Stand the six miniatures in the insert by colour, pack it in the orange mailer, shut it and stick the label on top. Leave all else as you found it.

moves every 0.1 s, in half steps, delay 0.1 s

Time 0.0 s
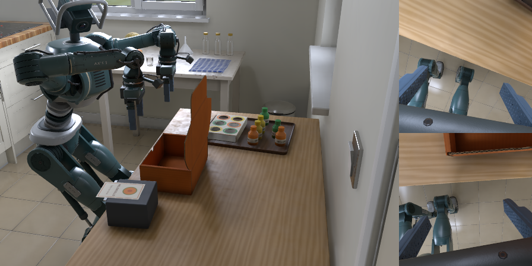C525 R452638576500600500494500400110e385581543 L474639644500600500494500400110e464595718

hold
R500496500 L500496500
R500486500e500486500 L500486500e500486500
R500474500e500472500 L500474500e500472500
R500462500e500462500 L500462500e500462500
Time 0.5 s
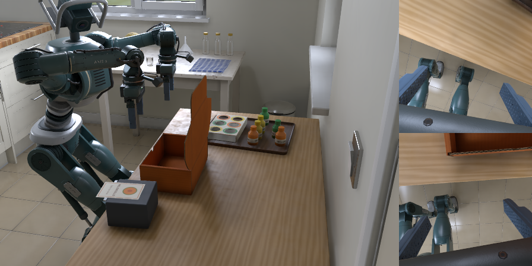C525 R452634576500600500494500400110e385578543 L474636644500600500494500400110e464592718

R500452500e498458501 L500452500e499456498
R500450500e498456501 L500450500e499456498
R500454500e500456500 L500454500e500458500
R500458500e500458500 L500458500e500458500
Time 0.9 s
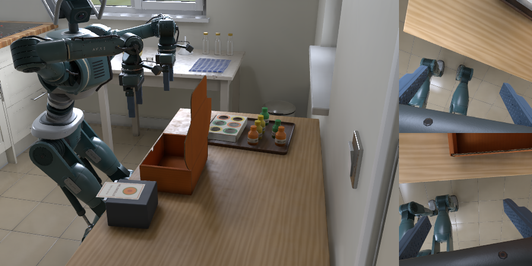C525 R452624576500600500494500400110e385569543 L474626644500600500494500400110e464582718

R500460500e500458500 L500460500e500458500
R500460500e500458500 L500460500e500458500
R500458500e500458500 L500458500e500458500
R500460500e500460500 L500460500e500460500
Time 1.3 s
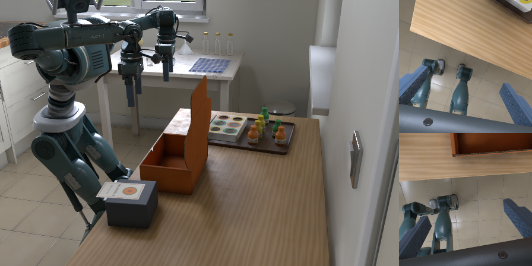C525 R452615576500600500494500400110e385560543 L474617644500600500494500400110e464573718

R500460500e500460500 L500460500e500460500
R500460500e500460500 L500460500e500460500
R500460500e500460500 L500460500e500460500
R500460500e500460500 L500460500e500460500
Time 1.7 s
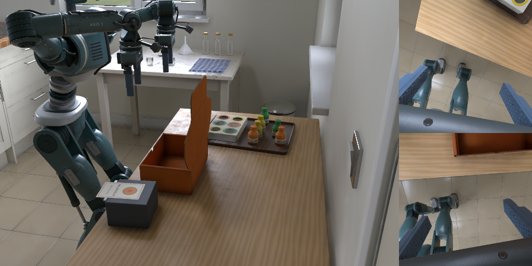C525 R452606576500600500494500400110e385551543 L474608644500600500494500400110e464565718

R500462500e500460500 L500462500e500462500
R500468500e502464499 L500468500e501464502
R500478500e502470496 L500480500e501472502
L500492500
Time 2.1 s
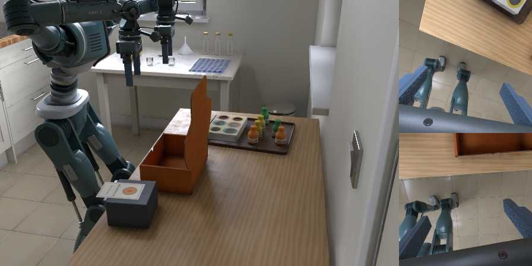C525 R452600576500600500494500400110e385543543 L474601644500600500494500400110e464557718

hold
hold
hold
hold
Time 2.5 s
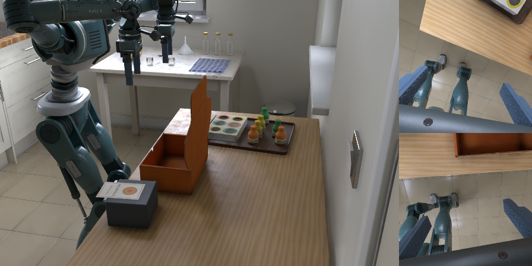C525 R452600576500600500494500400110e385543542 L474601644500600500494500400110e464557718

B500500499
B503497491
B509492478
B515487463
B520483450
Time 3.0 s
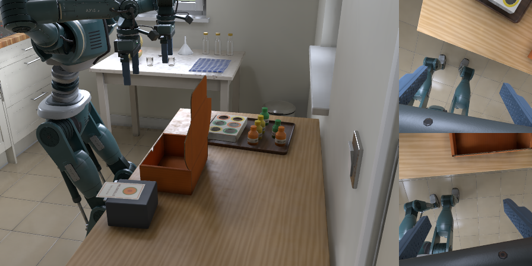C525 R450599571500600499490499401110e380543539 L475601638500600500490500401110e470557709

B523479439
B526476432
B527474428
B528474427
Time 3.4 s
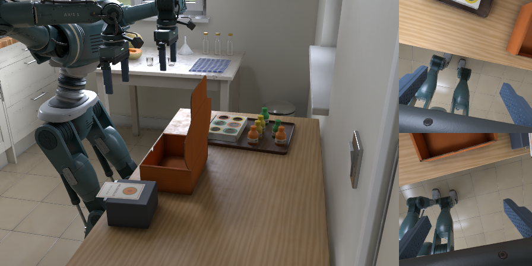C525 R440599548500600500472500404110e364543529 L477601609500600500472500404110e485557679

B527475429
B524477435
B521480444
B517485456
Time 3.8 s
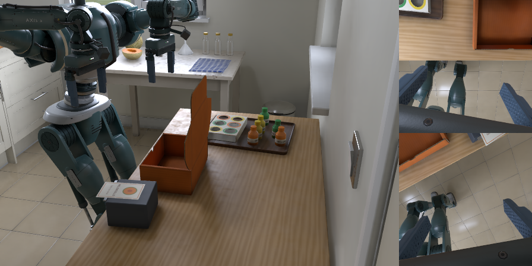C525 R423600525500600500453500412110e346543523 L472601578500600501453500412110e494557646

B512490469
B506495484
hold
hold
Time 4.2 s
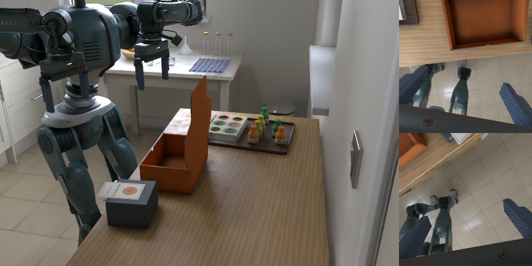C525 R416600518500600500446500416110e341543522 L468601566500600501446501416110e496557636

hold
hold
hold
hold
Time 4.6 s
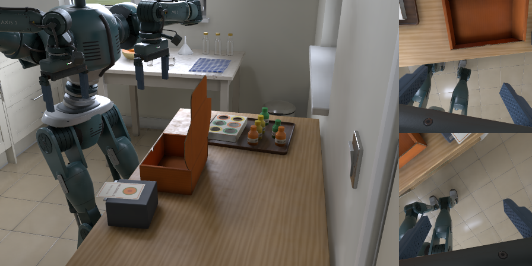C525 R416600518500600500446500416110e341543522 L469601567500600501446500416110e496557636

R500500500
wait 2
L539500522497500497500
L575500544496498493500
L595500556495498491500
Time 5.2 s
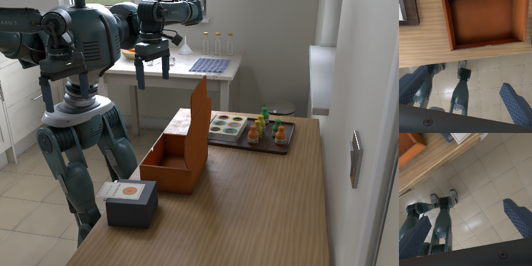C525 R416600518500600500446500416110e341543522 L474601570502600499446500416110e500557642

L591500555495498491500
L590500553496498493500e531500576
L590500553496498493500
L591500552495498491500
